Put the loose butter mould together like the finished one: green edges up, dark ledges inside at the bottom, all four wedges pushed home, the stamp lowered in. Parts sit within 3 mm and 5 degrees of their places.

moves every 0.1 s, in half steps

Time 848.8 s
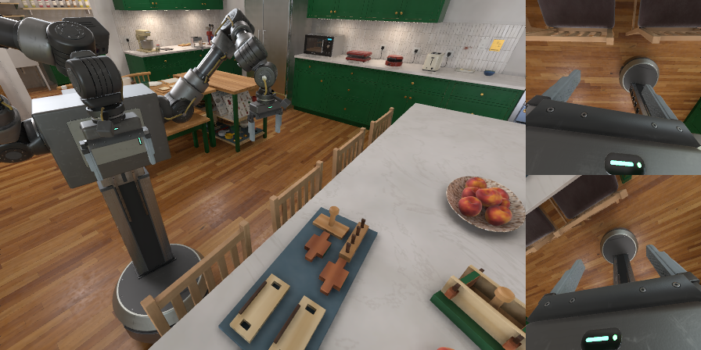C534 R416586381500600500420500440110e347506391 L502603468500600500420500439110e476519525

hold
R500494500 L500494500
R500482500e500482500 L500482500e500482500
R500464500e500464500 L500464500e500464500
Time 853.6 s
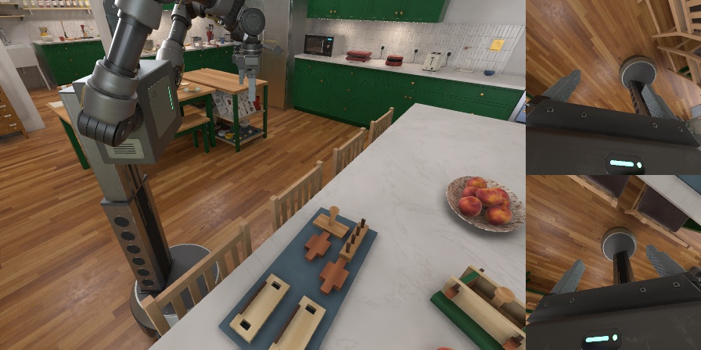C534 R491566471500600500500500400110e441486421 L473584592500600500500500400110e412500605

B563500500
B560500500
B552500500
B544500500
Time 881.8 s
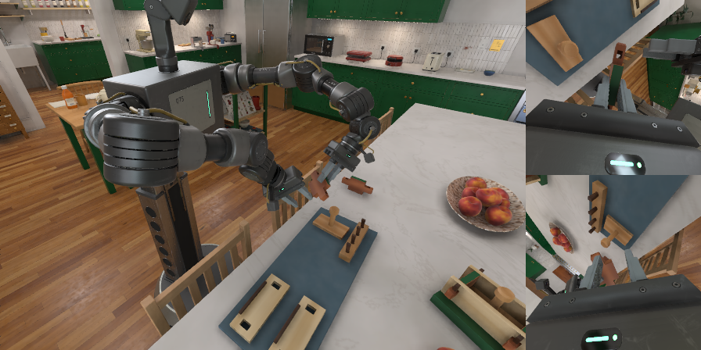C534 R530623397564574522423564507040e454545335 L548621418444577469422438489015e540551489

R440534412506528543540 L592492567527456458500
R447552400506528543540e469494482 L599528573524454457500
R452558396505530541527 L596556570522454457500e519498568
R455560399502530540500 L582582563518456459500e519516561
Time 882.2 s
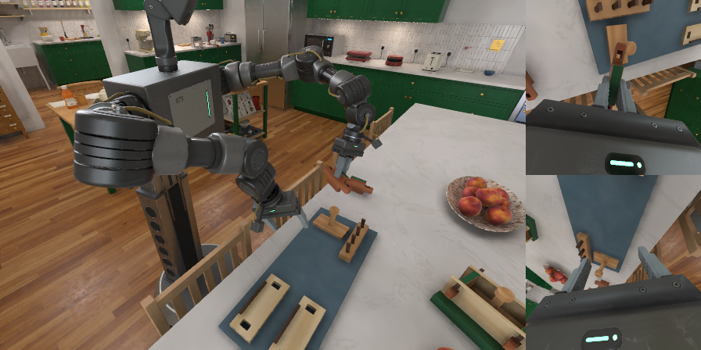C534 R518633376541590514411536528084e447543331 L569627433483595472417471452015e544546503

R453562400498530539500 L570594554514456458500
R454562402497530537500 L553600542508458460500
R456562403495530536500 L539600528505462464500
R460560406493532537500e515536501 L524586517504468471500
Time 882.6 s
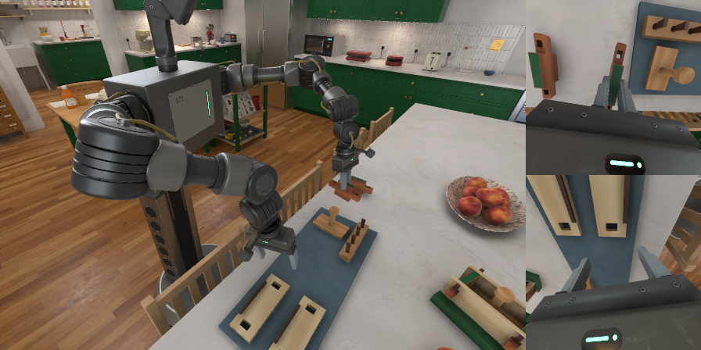C534 R509646357519598506412514546084e447547330 L579646441515596478429495429015e547555510

R464554417492532535500e527536509 L513562506502478478500
R473540442492528529500e528526513 L504534500499488487500
R485520465493520522500 L498514501
R491508486
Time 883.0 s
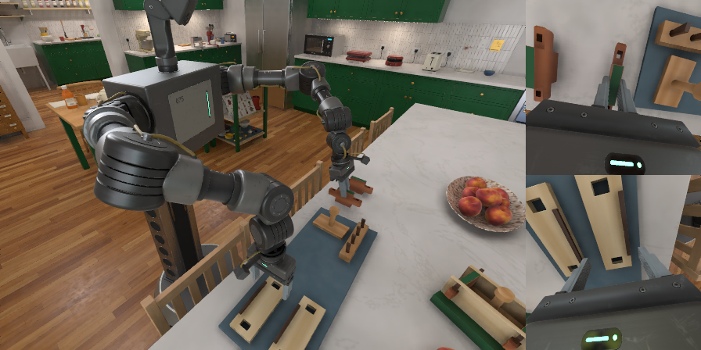C534 R505653346502600501420501560084e452552332 L580653441524595480435500424015e548560509

hold
R498500501498500501500
hold
hold
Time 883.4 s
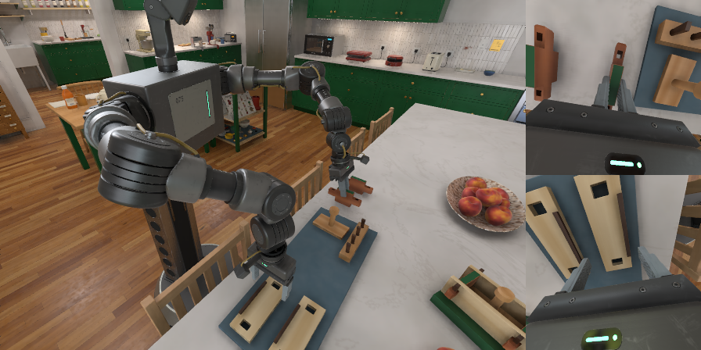C534 R504653346500600500421500561084e453552333 L580653442524595479435500424015e548560510

hold
R501514502
R499528503 L500500500
R496540501 L500512500
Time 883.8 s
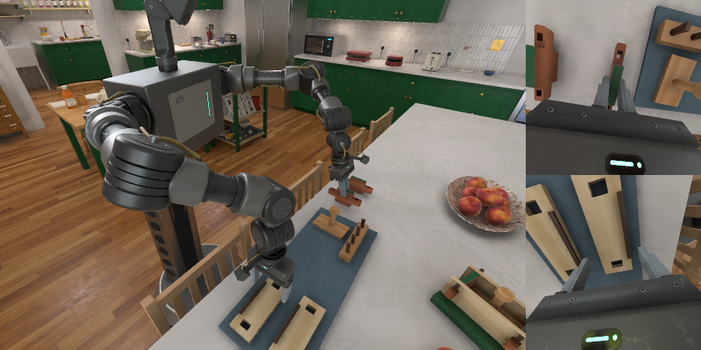C534 R504656346500600500421500561084e453554333 L580653442524595479435500424015e548560510

R498542501 L500524500
R500540500 L499526503
R500532500 L501518502
R500518500
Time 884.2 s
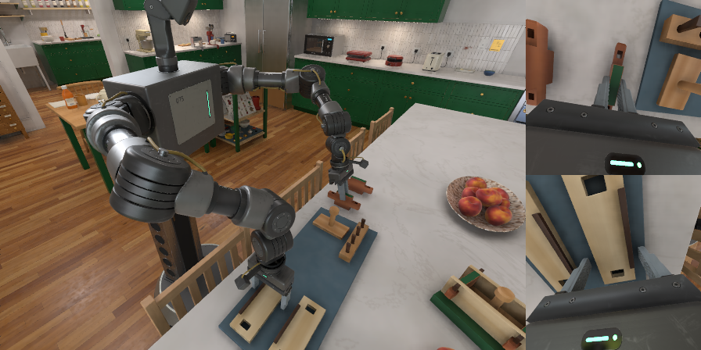C534 R504664346500600500421500561084e455559333 L580657442524595479435500424015e548563509

hold
L498502501
R501500502500500500460 L498502501500500500517
R501500502500500500460
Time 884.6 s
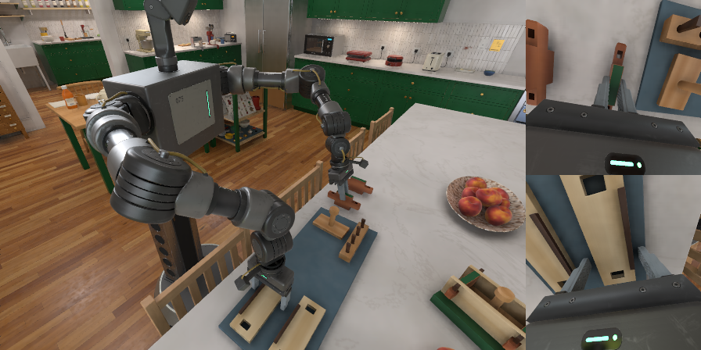C534 R504664346500600500421500561084e455560333 L580657442524595479435500424016e548564509

R500500500500500500460
R500500500500500500460
R500500500500500500460 L500500500
R500500500500500500490
R500500500500500500490
R500500500500500500490
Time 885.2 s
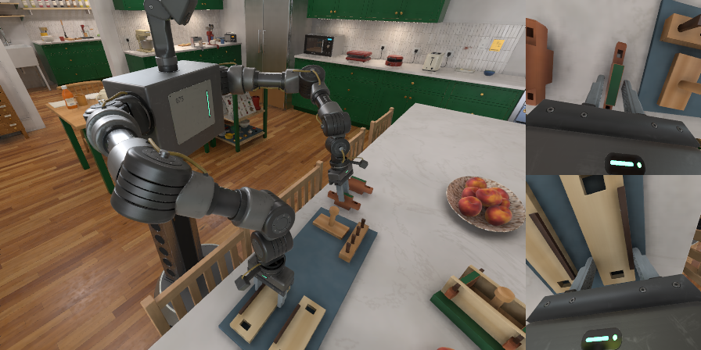C534 R504664346500600500421500561063e455560333 L580657442524595479435500424032e548564509

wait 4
R498484501 L495482504
R500468504500498500500 L492464507500502500500e500466511
R507450519502484495500 L488452509501510502500e499458515
R514442542506468489500 L485454510503522503506
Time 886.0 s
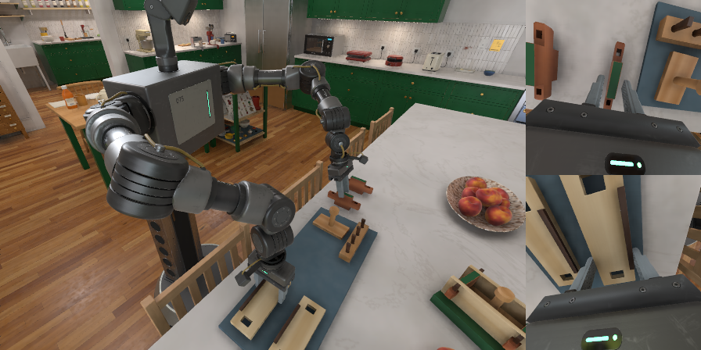C534 R505659348501600501418501558063e454557333 L579652443523595479433500426032e548559511

R525440565507458484500 L485462506503542503500
R532444584506456483500 L487468501502558506500
R539450596504458483500 L488474496500568506500
R541454600504460483500e525468527 L487472494498570505500
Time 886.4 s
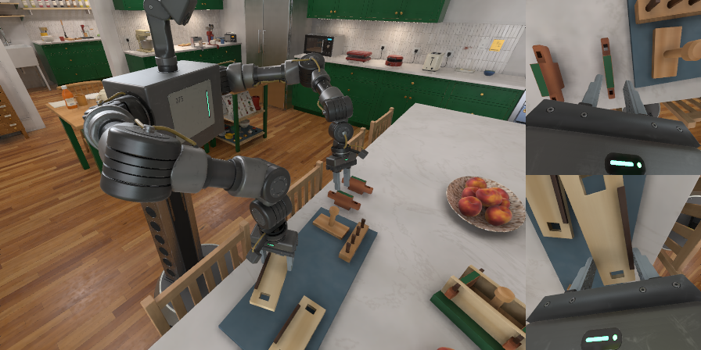C534 R510649360511599506407508535063e454550334 L576646443514596475414499449038e548554515

R539458601502462484500 L486472492494570502500
R536460600502464484500 L484470491493568503500e496476501
R538460603502462482500 L483470489490570502500e496476500
R537462602502462482500 L483470489487570501500e495478493
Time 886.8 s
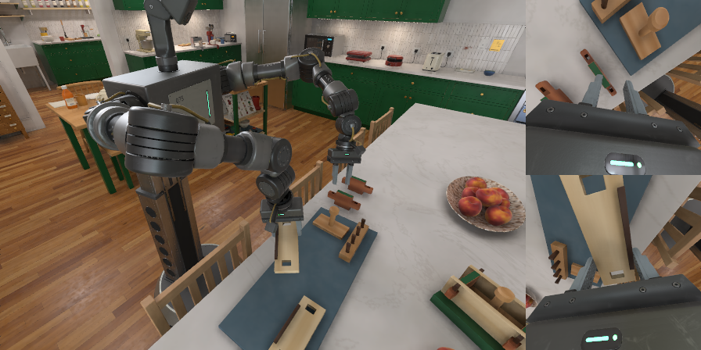C534 R518640383520597512402520506063e461545341 L573639441496595468400496501038e547549515

R539464601501464480500 L485470489485568499500
R539466601499464481500 L484470487482568498500
R539466603497462480500 L483470485480566497500
R537466602496462478500 L482470486477566496500
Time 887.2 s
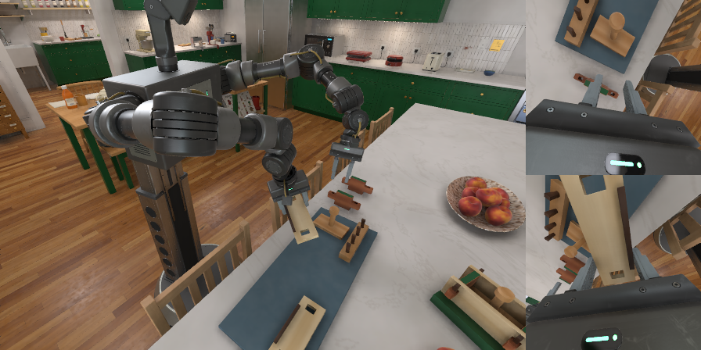C534 R526633404529594518407532481063e468541350 L570633439480591463412500547038e546546514

R535468596495462476500 L482470486474566495500e500502494
R530472585496464478500 L482472486473564496500
R523480560497470480500 L483474483470562494500
R515486535496478484500 L482472481467562493500
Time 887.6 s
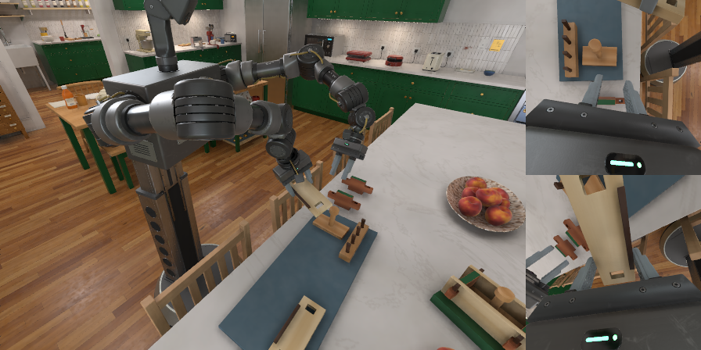C534 R533627421538590523421544458063e474540358 L566627436465584458441515580038e546546512

R505494513499488492500 L479472480465560492500
L478474481463560493500
L478476483461558494500
L480478482459556492500
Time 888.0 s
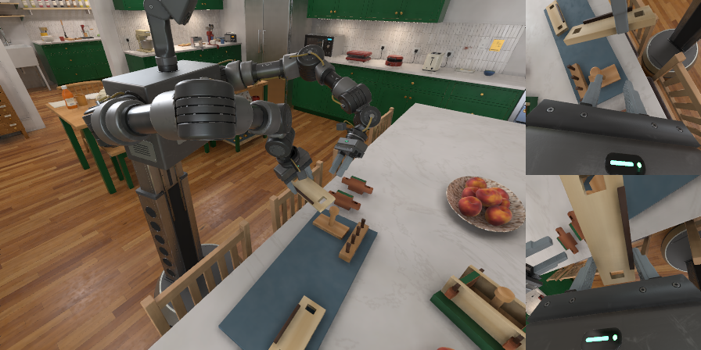C534 R534627422540588525425547454063e474540358 L562622432451575456479539590038e546547510

L480478482456552491500
L478480483454552492500
L476484483452550493500
L478486481450548491500
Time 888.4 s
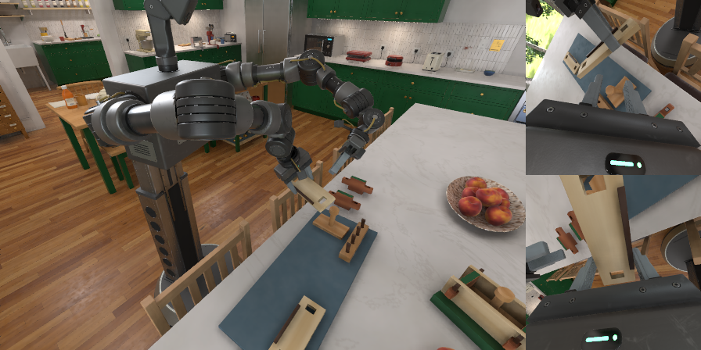C534 R534627422540588525425547454063e474540358 L558618428438564455513565575038e546551508

L478490481447546490500
L476492483447542490500
L475498486450538491500
L476502488455532494500
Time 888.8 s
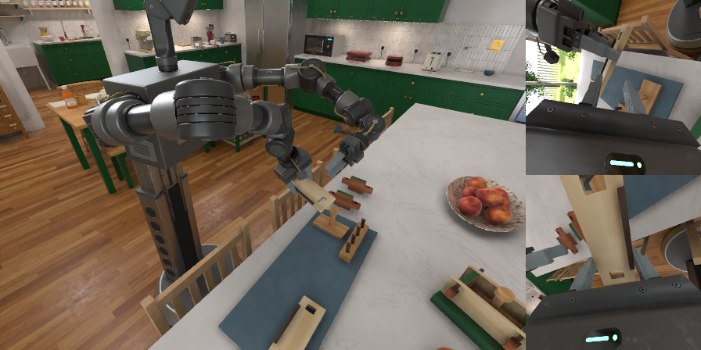C534 R534627422540588525425547454063e474540358 L553617425428552454536585539038e547559506

L473510485471520496500
L469516482
L477512485
hold
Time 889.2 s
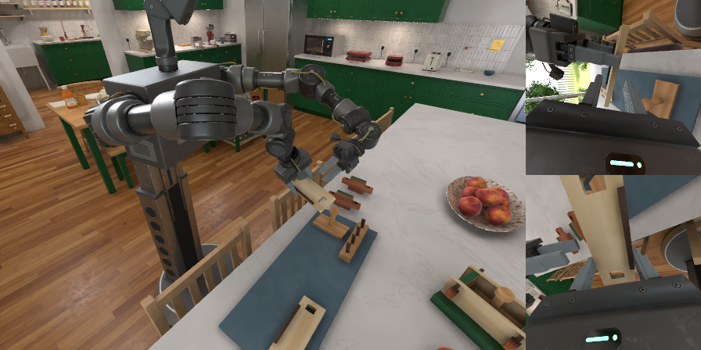C534 R534627422540588525425547454063e474540358 L548619422425547454540588524038e547563505

hold
hold
hold
hold
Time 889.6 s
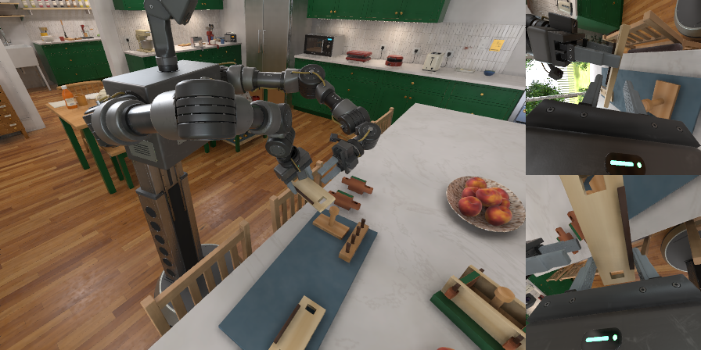C534 R534627422540588525425547454063e474540358 L548619422425547454540588525038e547563505

L491506493
L482514486500502500500
L471520479
L467522476
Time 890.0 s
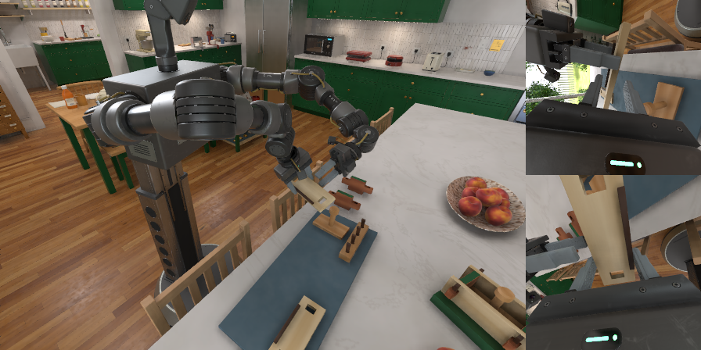C534 R534627422540588525425547454063e474540358 L545622420424547455540588524038e547564503

L469520480
L475516484
L484508493
hold
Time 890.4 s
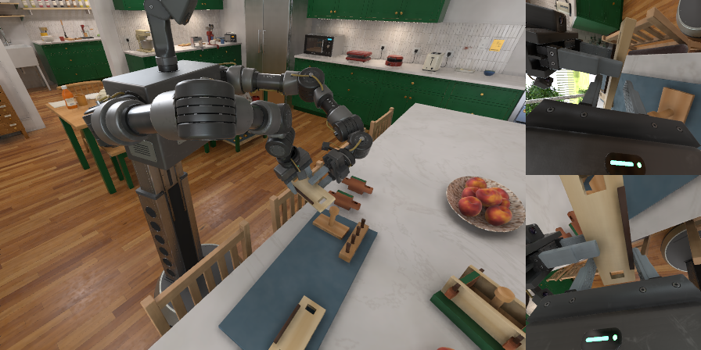C534 R534627422540588525425547454063e474540358 L540625416424547455540588524038e546565502

hold
L500500500500500500462
hold
hold
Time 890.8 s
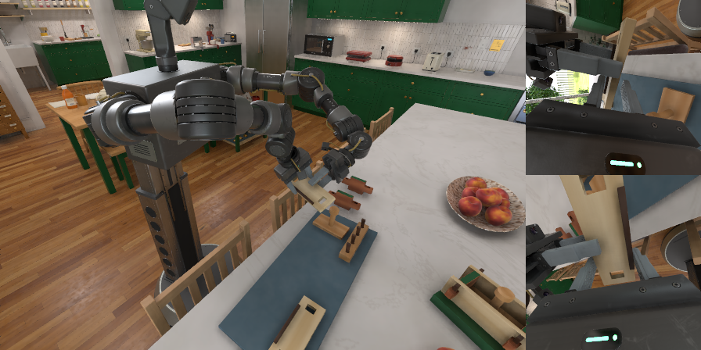C534 R534627422540588525425547454063e474540358 L540625416424547455540588524023e546565502

hold
hold
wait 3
R500498500499500498517
hold
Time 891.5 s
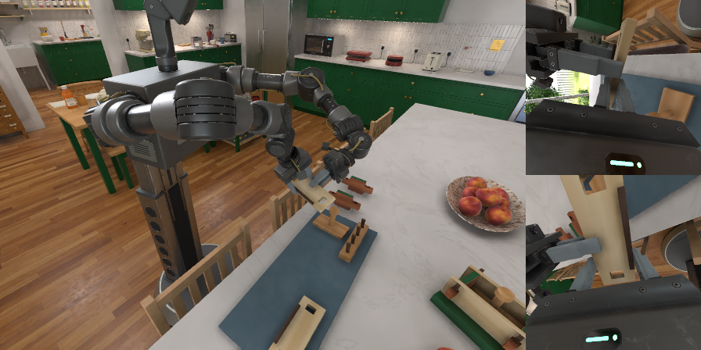C534 R534627422540588524425547454063e474540358 L540625416424547455540588524011e546565502

hold
hold
hold
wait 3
R492484497 L505510502502500499500
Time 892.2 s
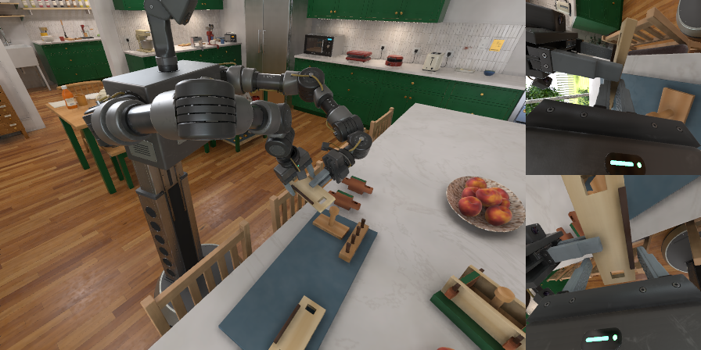C534 R534627422541588524425547454080e474540358 L540625416424547455541588524011e546565502

R485470489501502502504 L512516508506498500500
R479468463502514510500e473468480 L515498518522488500500
R477480434505530519500e468474472 L518472525538480498500
R479500405506538526500e466492462 L523456538550472496500
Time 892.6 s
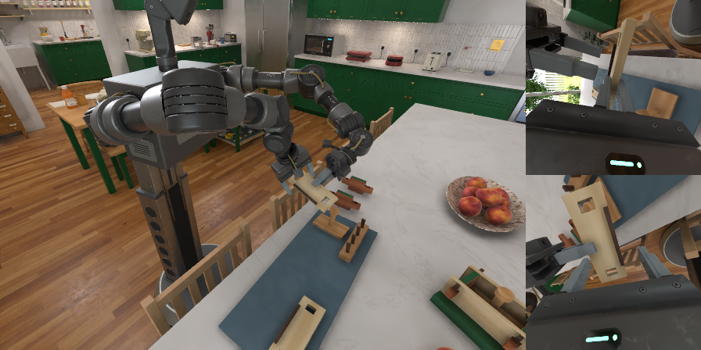C534 R530622415537590522418543462084e470535355 L543625419428553456538584539011e546560503

R483520389506540526500e465508453 L526458550556468496500
R489534378504538522500 L531466563556464496500
R493540381503538520500 L536476572554462494500
R494542384502536521500 L536486578551458493500e489438534
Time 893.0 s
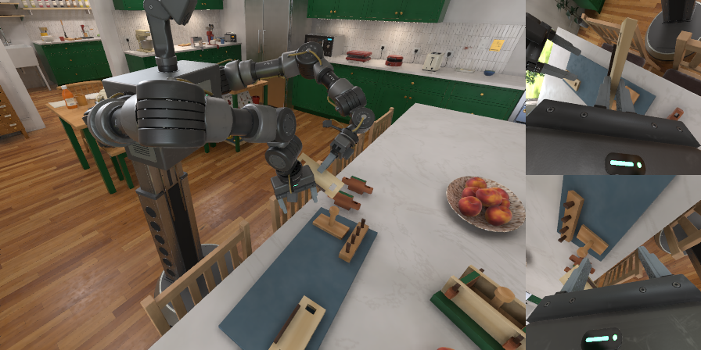C534 R528626395529594517406532484084e463538346 L548618429438569462529564571011e544542508

R497544386501536519500 L536492583550456491500e494458534
R497544386500536517500 L535500585548456490500e496472534
R494546384498536518500 L537508584545454489500e497480531
R496546384498536516500 L535520581544450487500e500490532
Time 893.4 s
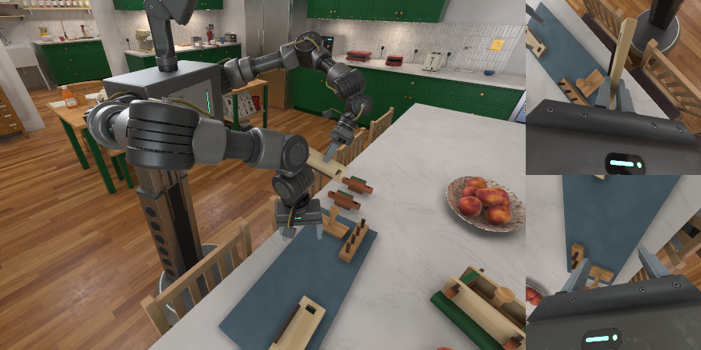C534 R527636369518598512402517512084e460544341 L556618448455585472502532595011e544536516

R496548384498536516500 L536530578542448486500e505504535
R499548385496538517500 L536542576539448485500
R497548387494540517500 L535550570535446485500
R500546393493540516500e527552513 L534562560531446481500
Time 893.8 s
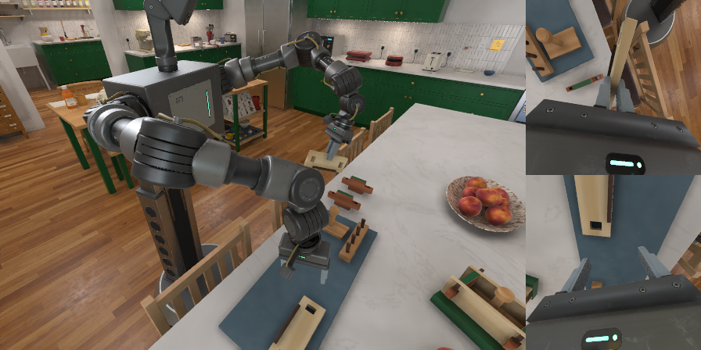C534 R526646346509599506408506538084e462551341 L563625463473595484468507594011e545537523

R499542404492538514500e531556520 L531572548531444480500
R498532428492534512500 L528580534527444477500
R498520456493528509500 L526584522523446476500
R498510479496516506500 L523582508516456481500e514564480
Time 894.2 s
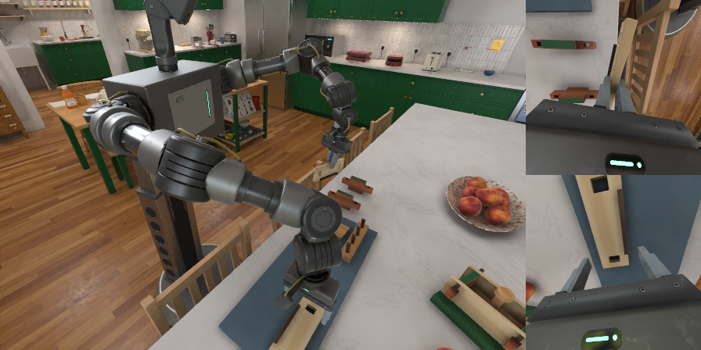C534 R526653330501600501419500558084e468560345 L570641470492600495435498576011e547544523

R500502496 L521572498511468485500e512564474
L519560488505484492500e507554467
L520548484502494495500e502536467
L512536487
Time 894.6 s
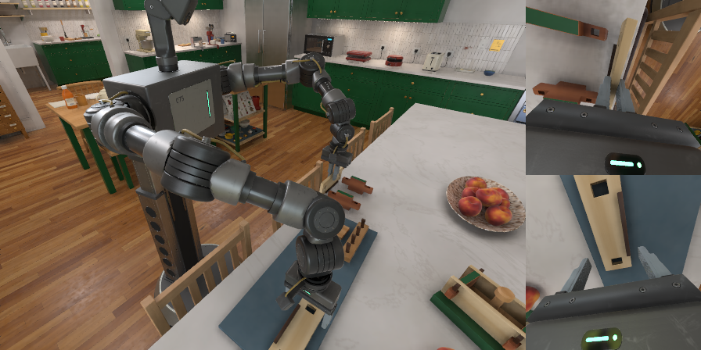C534 R526653330500600500420500560084e469561346 L574654469499600500424499565011e548555517

L504526494
hold
L501504502
hold
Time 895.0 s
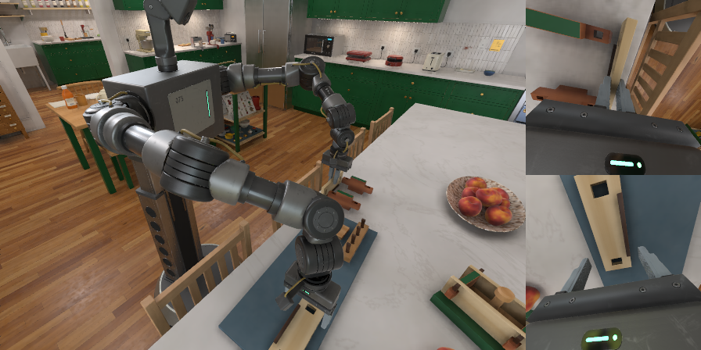C534 R525653330500600500420500560084e469561346 L574657468500600500424500565011e548557516

hold
hold
hold
L505502496
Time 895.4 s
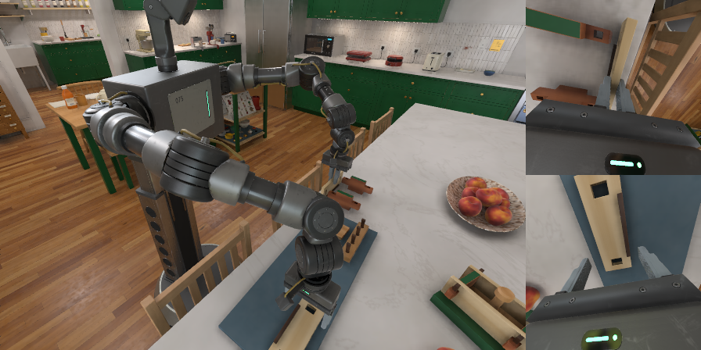C534 R525653330500600500420500560084e469561346 L574657468500600500424500565011e549557516

L512500491
L515500488
R502502499 L515500488
R500514500 L514500486
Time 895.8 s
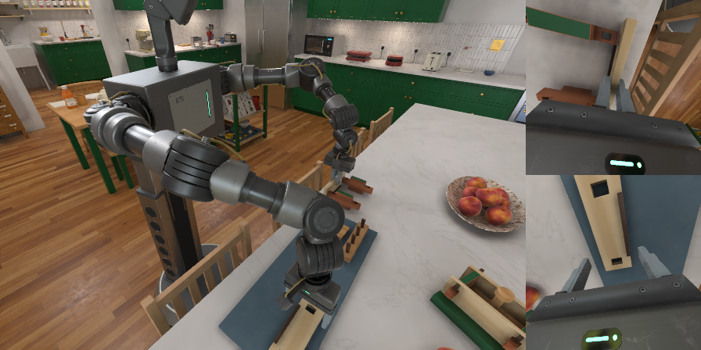C534 R526653330500600500420500560084e469561346 L577657466500600500424500565011e548558513

R498528501500502500500 L516500485
R498540501e503536501 L524500480
R500544500e503540503 L529500476
R500542500 L527500477
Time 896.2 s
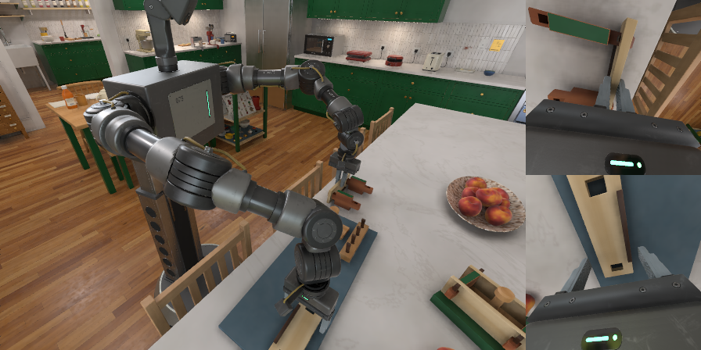C534 R525659330500600500421500561084e470567346 L580657463499600500424500565011e547560506

R500534500 L519500482
R500518500
hold
hold
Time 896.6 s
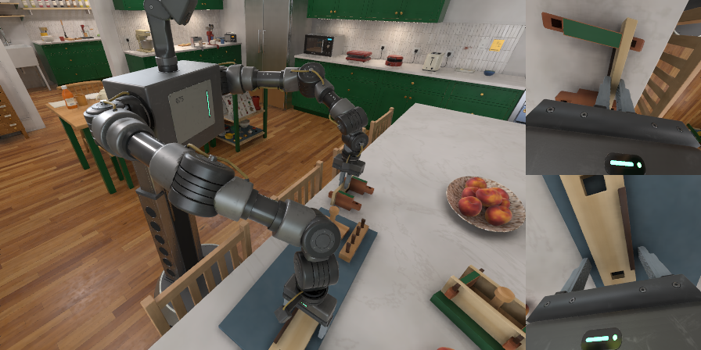C534 R525664330500600500421500561084e471570347 L584657460500600500424500565011e546561503

R501498502500500500460 L500500500500498500517
R500500500500500500460
R500502500500500500460
R500502500500500500460 L500500500
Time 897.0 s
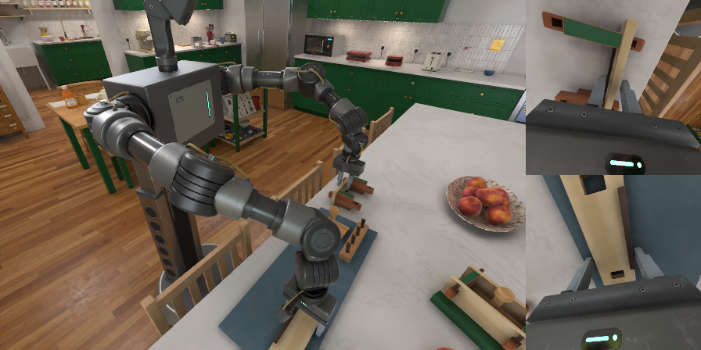C534 R525664330500600500421500561071e471570347 L584657460500600500424500565027e546561503

R500500500500500500460
R500500500500500500490
R500500500500500500490
R500500500500500500490
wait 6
R500482500
R500462506499498498500 L500498500
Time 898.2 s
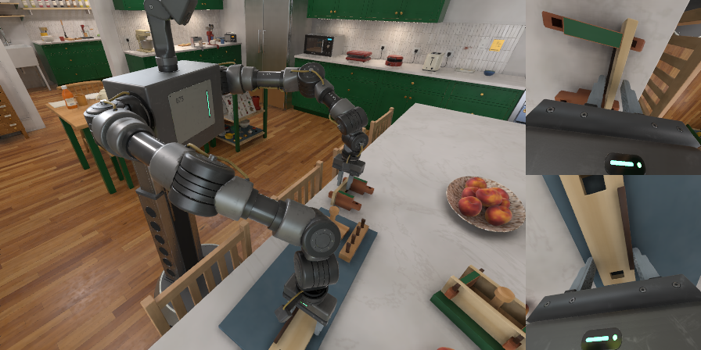C534 R525664330500600500421500561063e470570347 L584657460500600500424500565028e546561503

R505444530498490488500 L500484500
R509438563498482477500 L498468501498500501500
R511438590497478471500 L496448500497496503500
R514444608497478471500 L492438495497490510510
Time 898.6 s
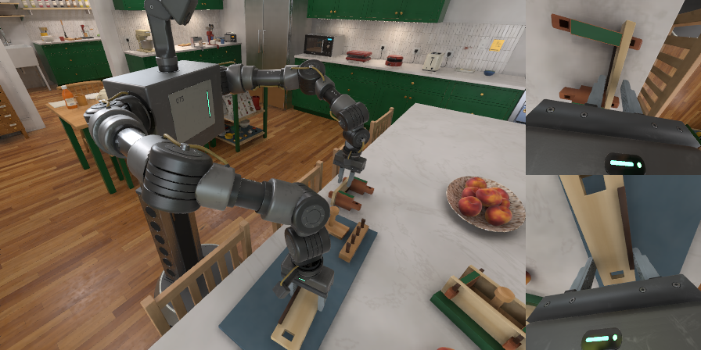C534 R527654338510599499416510554063e461560338 L584653460499600499424500565028e546557504

R515452616496478474500 L482426477493478522500
R516458620497480475500 L470422456491468533500
R517462618496480478500 L460422436489464538500
R515464616496482478500 L452424426492464540500e473486425
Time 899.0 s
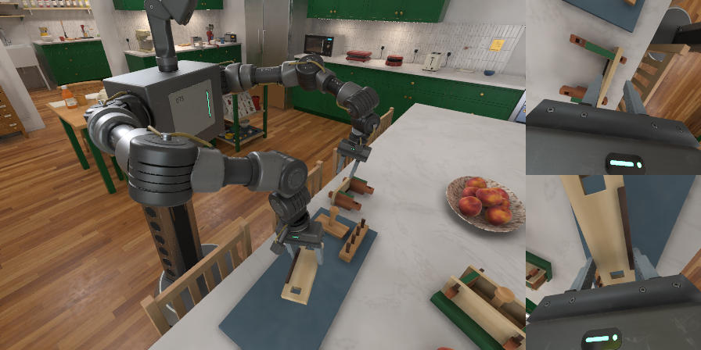C534 R530644361529596498413527541063e459555337 L579638454484598493415489551038e544553497

R513464617493482477500 L446426420495464538500e467484419
R512464620493482477500 L443428419498466539500e460488417
R514466621491482478500 L441434418499468541500e465496432
R516468620491482476500 L441440418501468542500e474496454
